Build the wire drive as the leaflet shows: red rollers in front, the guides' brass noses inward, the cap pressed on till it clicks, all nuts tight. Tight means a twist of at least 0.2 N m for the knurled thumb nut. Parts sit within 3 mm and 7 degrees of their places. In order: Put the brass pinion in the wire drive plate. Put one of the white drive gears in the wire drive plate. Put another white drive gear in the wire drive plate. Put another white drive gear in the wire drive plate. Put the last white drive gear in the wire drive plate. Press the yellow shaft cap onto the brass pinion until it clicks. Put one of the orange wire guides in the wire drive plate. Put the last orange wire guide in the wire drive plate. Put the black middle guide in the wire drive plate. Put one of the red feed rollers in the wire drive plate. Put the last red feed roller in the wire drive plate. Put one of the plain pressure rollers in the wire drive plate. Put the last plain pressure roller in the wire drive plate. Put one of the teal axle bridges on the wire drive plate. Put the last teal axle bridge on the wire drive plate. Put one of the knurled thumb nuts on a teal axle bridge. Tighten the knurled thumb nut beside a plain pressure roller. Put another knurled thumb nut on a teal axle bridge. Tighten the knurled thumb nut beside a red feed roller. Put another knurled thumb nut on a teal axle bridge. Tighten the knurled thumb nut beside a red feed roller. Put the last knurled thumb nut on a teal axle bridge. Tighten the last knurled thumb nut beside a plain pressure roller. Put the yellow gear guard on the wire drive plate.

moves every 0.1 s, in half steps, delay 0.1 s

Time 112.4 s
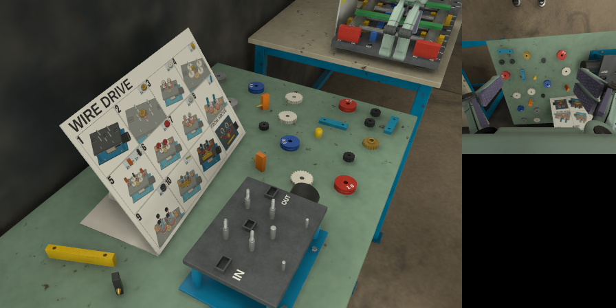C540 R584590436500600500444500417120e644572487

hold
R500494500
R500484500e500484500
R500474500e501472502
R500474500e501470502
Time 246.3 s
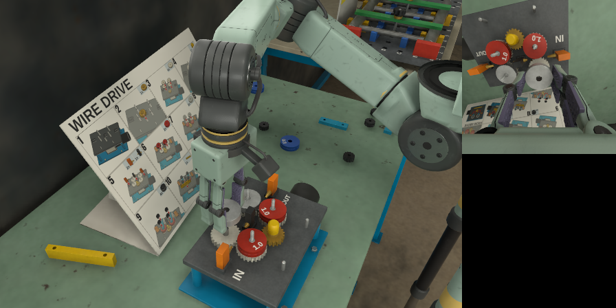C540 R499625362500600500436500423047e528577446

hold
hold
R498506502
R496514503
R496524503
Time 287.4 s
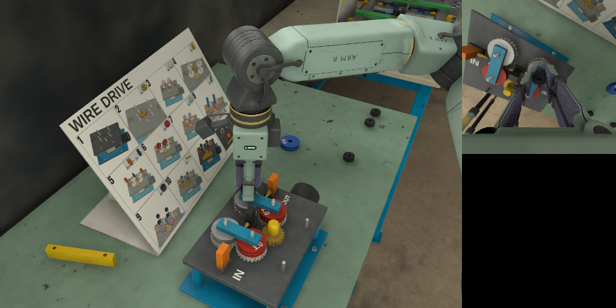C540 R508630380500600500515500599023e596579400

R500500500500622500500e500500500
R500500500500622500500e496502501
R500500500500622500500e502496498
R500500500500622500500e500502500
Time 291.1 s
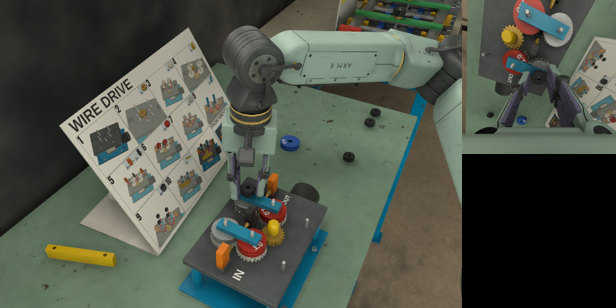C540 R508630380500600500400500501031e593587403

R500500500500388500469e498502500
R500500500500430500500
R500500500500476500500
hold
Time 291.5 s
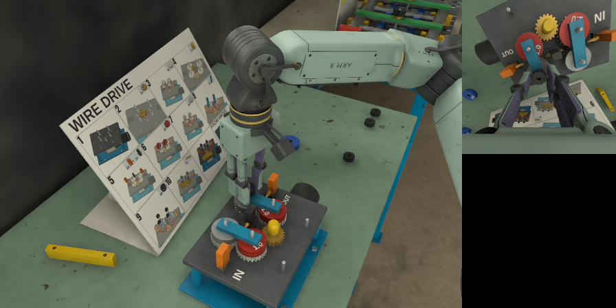C540 R508630380500600500426500433026e593588404

hold
hold
R500500500500508500500
R500500500500548500500
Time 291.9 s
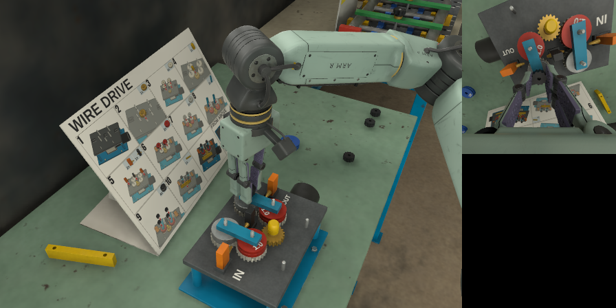C540 R508630380500600500426500433023e593588404

R500500500500594500500
R500502500500618500500
R500502500500622500500
R500502500500622500500e506474489
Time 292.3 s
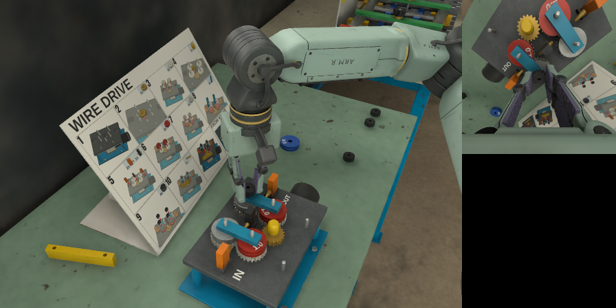C540 R508630380500600500402500482023e595582402

R500502500500622500500e503490495
R500502500500622500500e498498498
R500502500500620500500e498504502
R500502500500620500500e500500500
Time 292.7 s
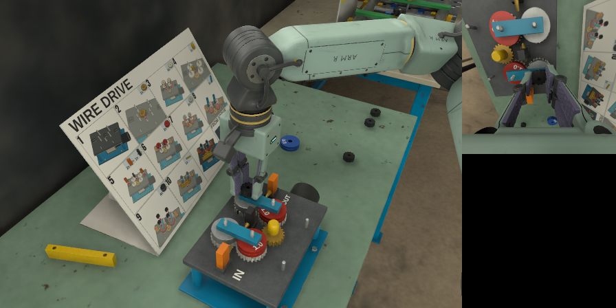C540 R508630380500600500432500574023e596579400

R500502500500622500500e498504500
R500502500500624500500e500498498
R500502500500622500500e500504502
R500502500500620500500e498504502
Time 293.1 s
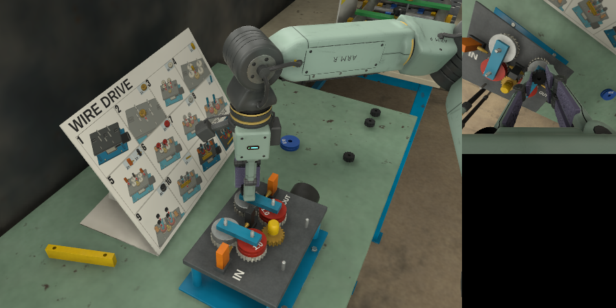C540 R508630380500600500504500600023e596578400

R500502500500622500500e500500500
R500502500500622500500e498506502
R500502500500620500500e500500500
R500502500500622500500e500500500
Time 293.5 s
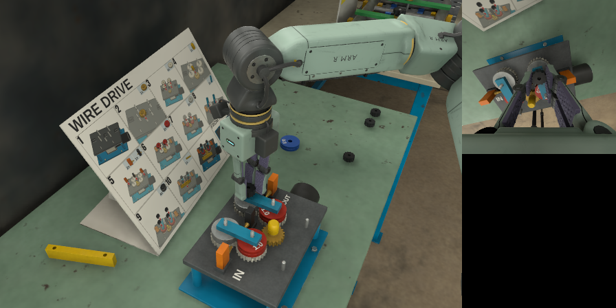C540 R508630380500600500587500550023e596579400

R500502500500622500500e500500500
R500502500500622500500e500504502
R500502500500622500500e503486493
R500502500500620500500e501492496
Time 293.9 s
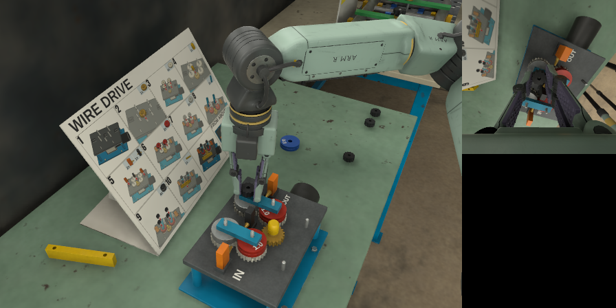C540 R508630380500600500596500474023e596579400

R500502500500612500510e503490495
R500502500500570500507
R500500500500526500500
hold
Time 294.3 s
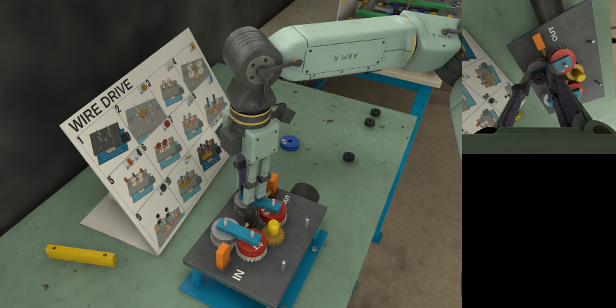C540 R508630380500600500552500415030e596575399

R500500500
hold
hold
hold
R500500500500454500500
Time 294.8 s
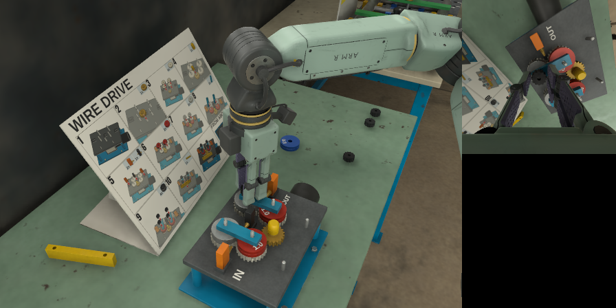C540 R508630380500600500552500415030e596576399

R500500500500408500500
R500500500500390500500e488550521
R500500500500390500500
R500500500500390500500
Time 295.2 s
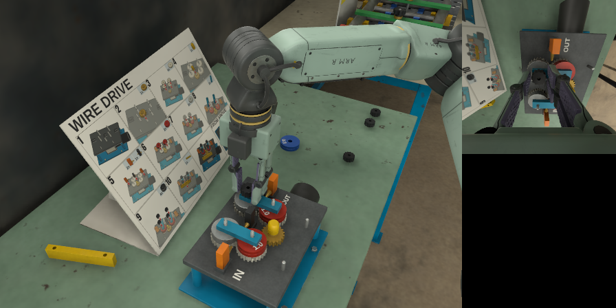C540 R508630380500600500596500472030e594585402

R500500500502390500500e495514505
R500500500502390500500e496508503
R500500500500388500500e500500500
R500500500500390500500e500502500
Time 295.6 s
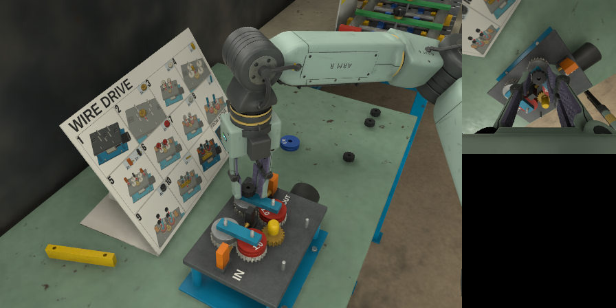C540 R508630379500600500586500550030e593588403

R500500500500388500500e502494498
R500500500500388500500e500500500
R500500500500390500500e500496498
R500500500500388500500e500500500
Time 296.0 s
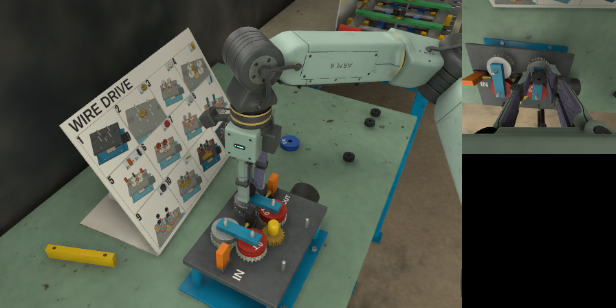C540 R508630380500600500521500598030e594587403

R500500500500390500500e498508502
R500500500500390500500e498502500
R500500500500390498500e498500500
R500500500500390500500e500494498
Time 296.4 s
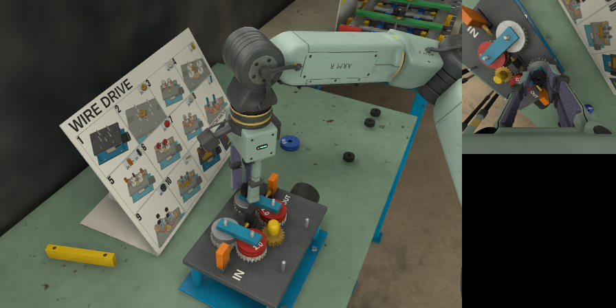C540 R508630380500600500444500583030e593588403

R500500500500388500500e500500500
R500500500500390500500e502494498
R500500500500388500500
R500500500500390500500e500500500
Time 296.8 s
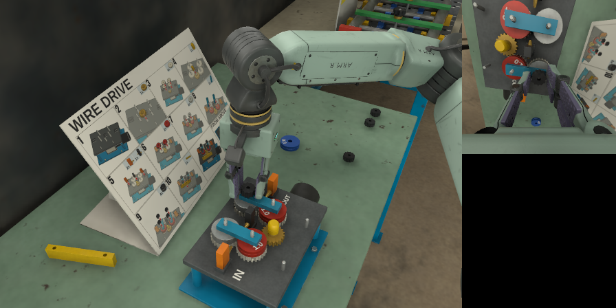C540 R508630380500600500401500514030e593588403

R500500500500390500500e498500500
R500500500502390500500e502490498
R500500500500398500470e500500500
R500500500500434500500
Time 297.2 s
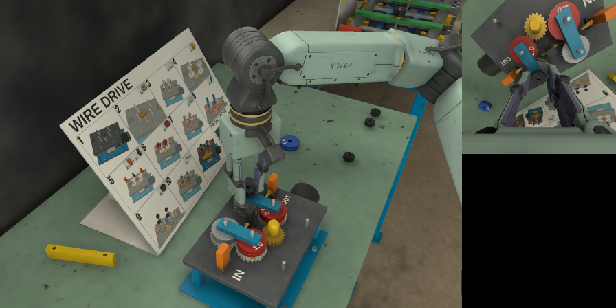C540 R508630380500600500420500440030e593587403

R500500500500474500500
hold
hold
hold
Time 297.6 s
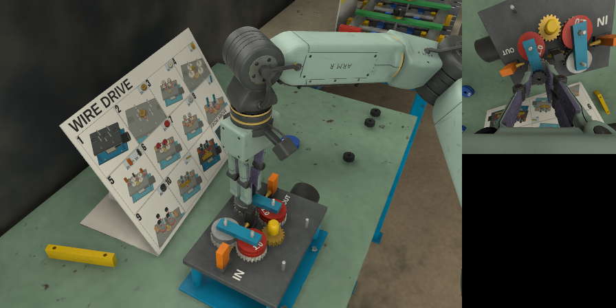C540 R508630380500600500428500431024e593588404

R500500500500508500500
R500500500500546500500
R500500500500586500500
R500500500500608500500
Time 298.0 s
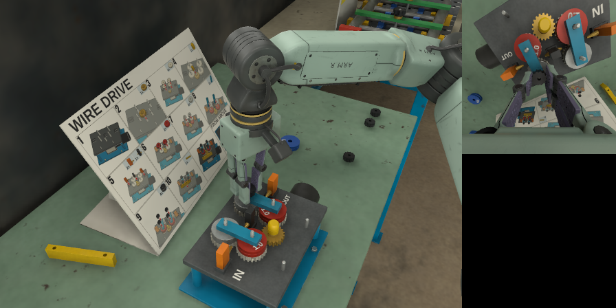C540 R508630380500600500409500458023e594585403

R500500500500610500500e511452482
R500500500500610500500e510470488
R500502500500610500500e503486493
R500502500500610500500e498506502
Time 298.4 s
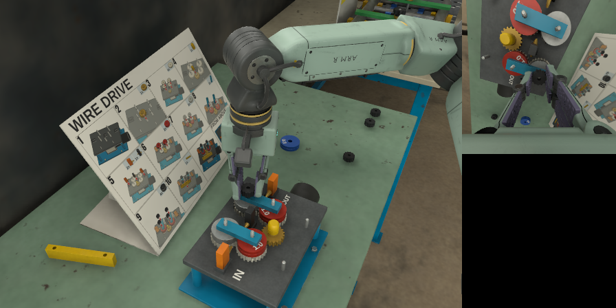C540 R508630380500600500407500537023e596578400

R500502500500612500500e500500500
R500502500500610500500e500504502
R500502500500610500500e502496498
R500502500500610500500e500502500
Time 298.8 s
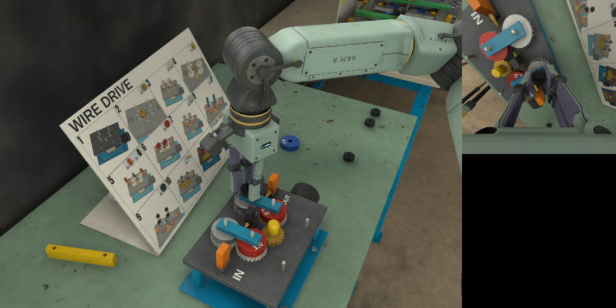C540 R508630380500600500465500594023e596578400

R500502500500610500500e500502502
R500502500500610500500e499508504
R500502500500610500500e502500500
R500502500500608500500e502502500
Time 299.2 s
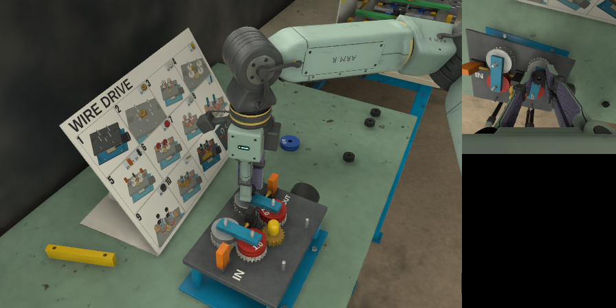C540 R508630380500600500544500590023e595579400

R500502500500610500500e502498500
R500502500500610500500e500502502
R500502500500612500500e501508504
R500502500500612500500e500502500
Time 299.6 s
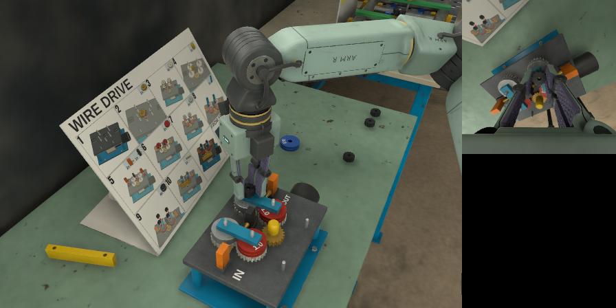C540 R508630380500600500592500539023e595579400

R500502500500610500500e500500500
R500502500500612500500e502498500
R500502500500606500500
R500500500500566500500
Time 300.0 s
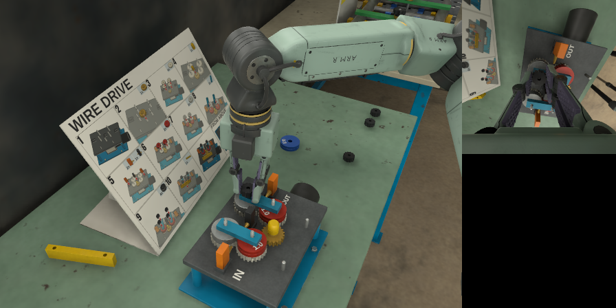C540 R508630380500600500589500454024e596577400

R500500498500528500500
hold
R502500500500502500500
R502500500500504500500
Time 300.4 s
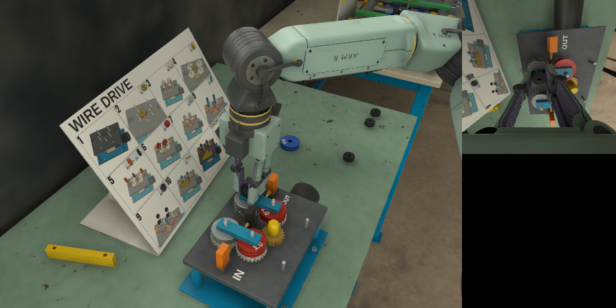C540 R508630380500600500583500444023e596576399

R502500500500514500500e500502500
R500500500500524500500e497514507
R500500500500528500500e494522509
R500500498500528500500
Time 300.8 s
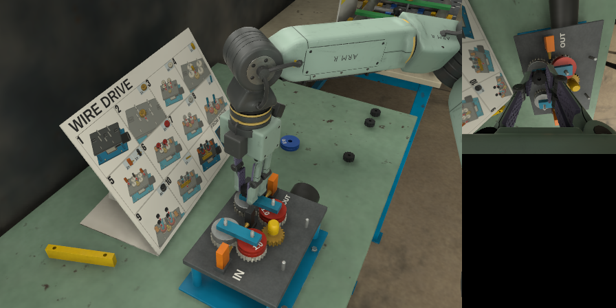C540 R508630380500600500574500433024e596578400

R500500500500518500500
R500500500500508500500
hold
hold
